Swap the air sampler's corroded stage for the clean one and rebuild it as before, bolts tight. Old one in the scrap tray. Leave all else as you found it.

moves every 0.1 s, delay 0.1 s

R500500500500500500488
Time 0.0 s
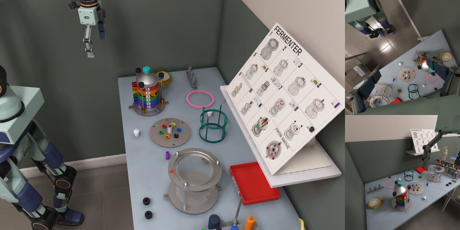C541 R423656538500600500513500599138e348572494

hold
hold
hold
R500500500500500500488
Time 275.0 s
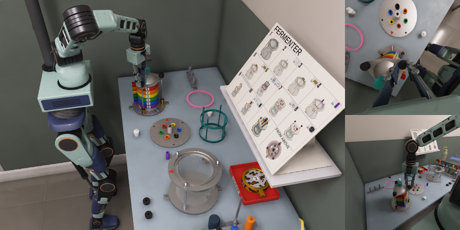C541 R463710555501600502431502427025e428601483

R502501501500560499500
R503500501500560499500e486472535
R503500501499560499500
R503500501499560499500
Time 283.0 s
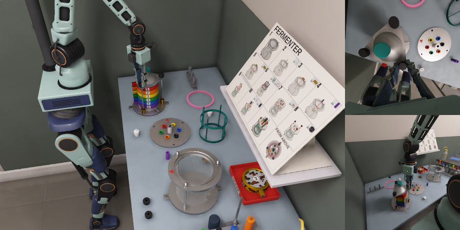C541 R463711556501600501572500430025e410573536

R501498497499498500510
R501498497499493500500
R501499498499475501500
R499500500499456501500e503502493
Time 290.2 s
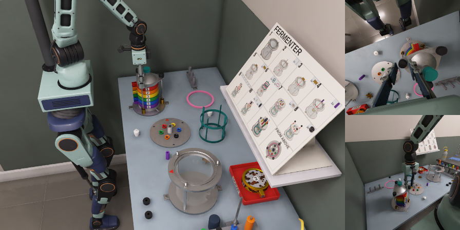C541 R463710556501600500476500597036e414576520

R500500500500440500500e512516466
R500500500500442500500
R500500500500441500500
R500501500500441500500e515524465
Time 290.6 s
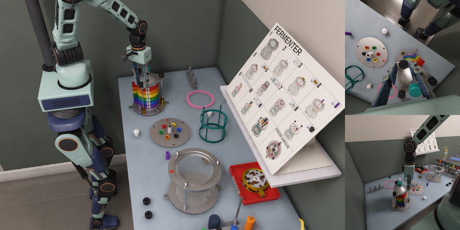C541 R463710555500600500409500542036e420583505

R499501500500441500500
R500500500500441500500
R500500500500441500500e515530472
R500501500499441501500
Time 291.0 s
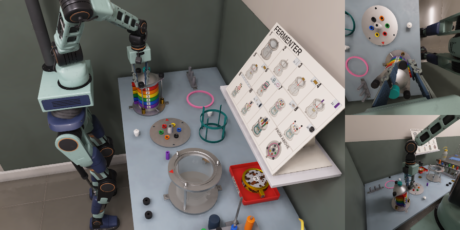C541 R463710555501600500410501456036e425593491

R500501500500443501500
R500500501500449500464
R499500500500468500500
R499500500500490500500
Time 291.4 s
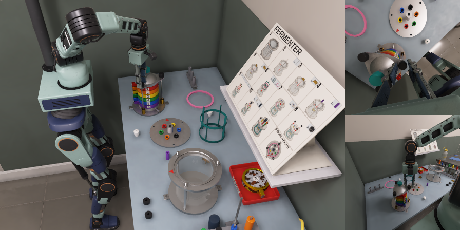C541 R464710555500600500473500404036e431606481

R500500500500520500500e497492505
R500500499500545500500
R500500500500557500500
R500500500499560500500e486471525
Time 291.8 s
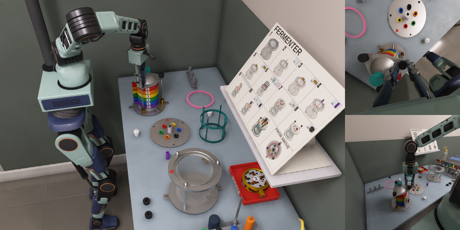C541 R463710555500600500453501412025e430603483

R500500500499560500500
R501500500500559499500
R501500500499559499500
R502500501499559500500e488475535
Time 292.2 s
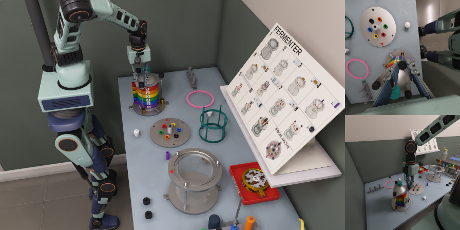C541 R463710555500600501402500482025e424590494

R502500501499560499500
R503500501500560499500e487480536
R503499500500560499500
R503499500499559499500
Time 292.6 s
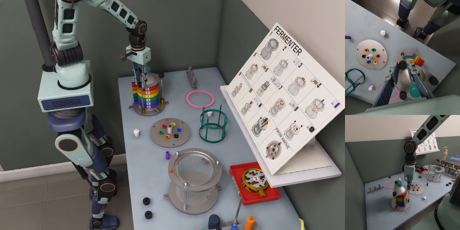C541 R463711555500600501424499565025e418581509

R504499500499559499500e491489531
R504499500499560499500
R504499499499560499500
R504499499499560499500
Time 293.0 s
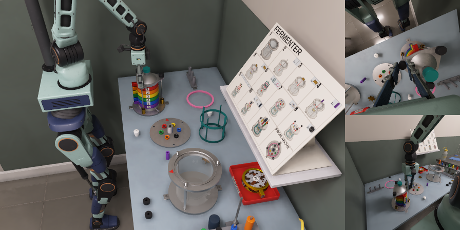C541 R462711556500600501503499600025e414576522

R504499499499559499500
R504499498499559499500e497497513
R504499498499559499500e498498510
R504499498499559500500e497499510
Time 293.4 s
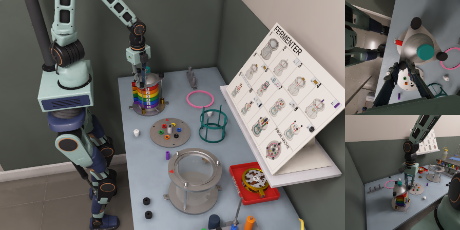C541 R463711556500600501580499560025e412574530

R503499497499560500500e497499509
R503499497499559500500
R503499497499559500500
R502499497499553500500
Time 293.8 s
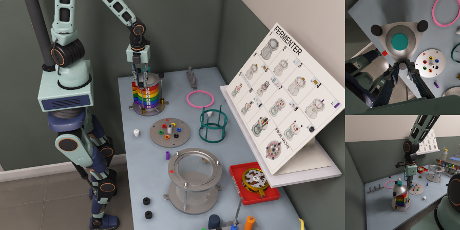C541 R463711556501600501597500475025e411573534

R502498498499533500500
hold
hold
hold
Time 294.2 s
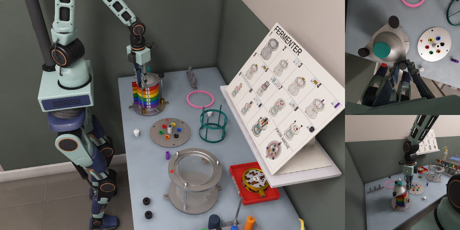C541 R463711556501600501572500431025e410573536

R502498498499498500510
R502498498499495500500
R501499498499485501500
R499501500500473501500
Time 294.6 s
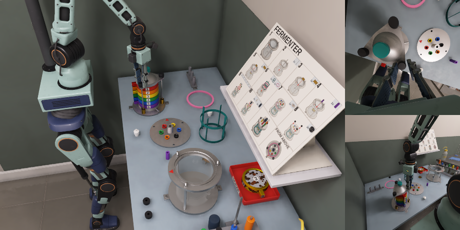C541 R464710555501600500574499433036e410573536

R499501500500458500500
R499500500500447500500e501501492
R500500500500441500500
R500500500500441500500
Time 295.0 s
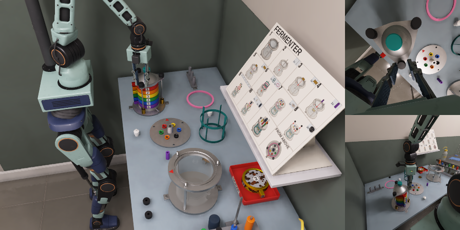C541 R463710555501600500599500485035e411573534

R500500500500441500500
R500500500500441500500e504502488
R500500500500441500500
R500500500499440500500
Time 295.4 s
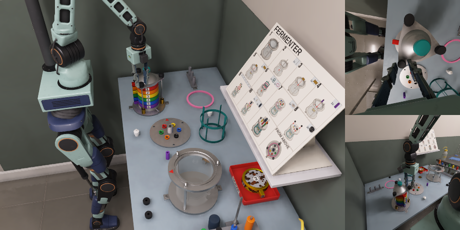C541 R463710556501600500574499567035e412574530

R499501500499441500500e507505481
R500501500500441501500
R500500499500441501500
R500500500500441500500e508510472
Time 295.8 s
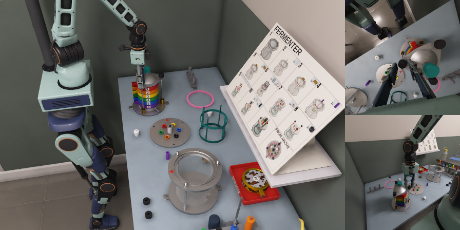C541 R463711555500600500493500600035e414576522

R499500500500441500500
R500500499500440501500
R500501500500440501500e515519463
R500501501500441500500
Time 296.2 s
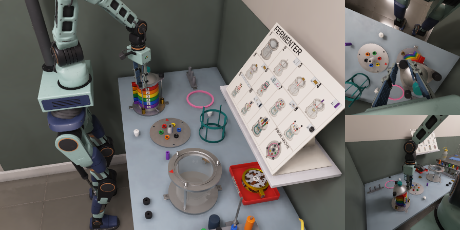C541 R463710555500600500418500557035e418581509

R500500500500441500500
R500500500500440500500e516527466
R500501500500441500500
R500501500500444500500
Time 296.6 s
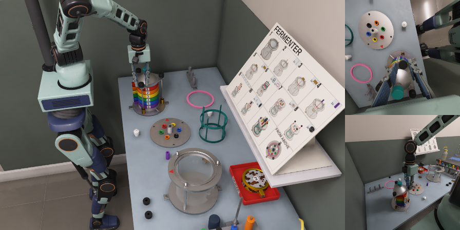C541 R464710556501600500404501472035e425591493

R500500500500453500500
R500500500500466500465e509519486
R500500500500481500500
R499500501500495500500
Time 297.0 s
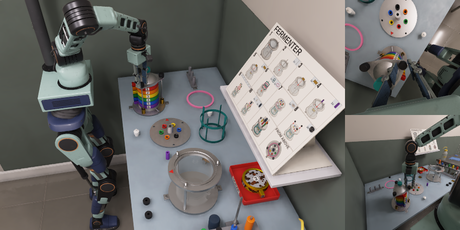C541 R464710555501600500445501417035e429601484

R499500500499516500500
R500500500499536500500
R500500500500550500500
R500500501500557500500e487475526
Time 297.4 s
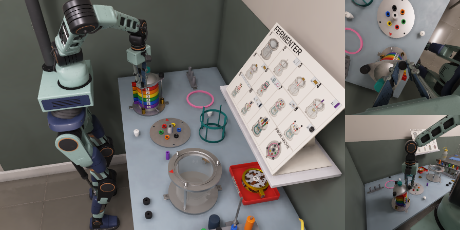C541 R464710555501600500429501429026e428598487

R500500501500560500500
R501500501500559500500
R502500502500560500500
R502499502500560500500e488478536
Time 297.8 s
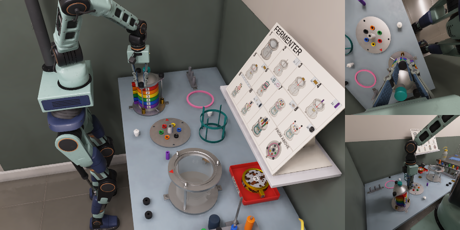C541 R463711555500600500400500508025e422587499

R503499502500559499500
R504499501500559499500
R504499501500560499500e490488533
R505499501499560499500e491490529
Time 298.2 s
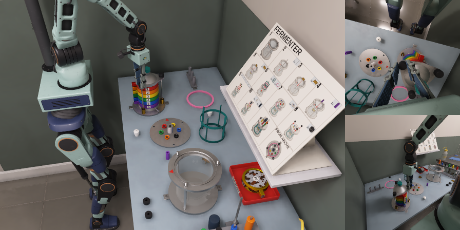C541 R462711555500600500444499583025e416578514

R505499500499559499500e492492527
R505499499499559499500e492493524
R505498499499560498500e493494521
R505498498499560498500e494496518
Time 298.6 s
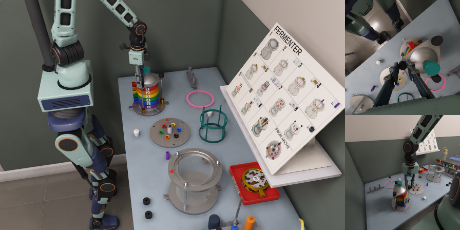C541 R462711556499600501530499595025e413575525

R505498498499560499500e495497516
R505498497498560499500e495498514
R504498497498560499500
R502498499499560499500
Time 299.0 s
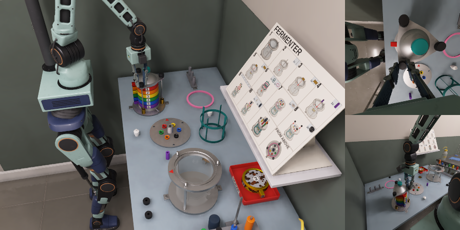C541 R463711556500600501593500538026e412574531

R502498502500555499500
R503498502500547499500
R503498500500529499500
R503499500500511499500
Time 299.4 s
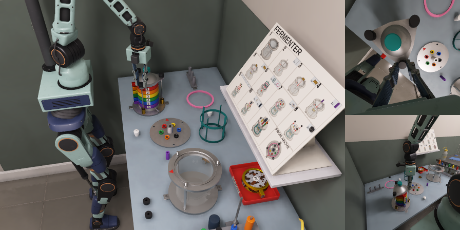C541 R463711555500600500592500461026e411573535

hold
hold
R503499500501502499517
hold
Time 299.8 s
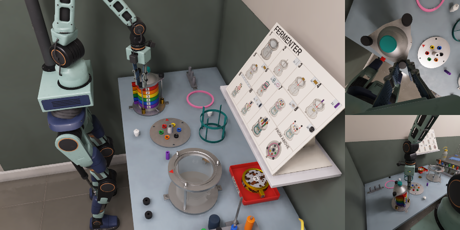C541 R463711555500600500588500453025e411573535

hold
hold
hold
hold
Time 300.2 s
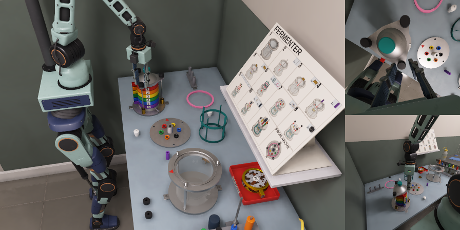C541 R464711555501600500588500452043e410573535

hold
R501490500
R503478500500497500511
R512466500500489500500
R522460500499481501523
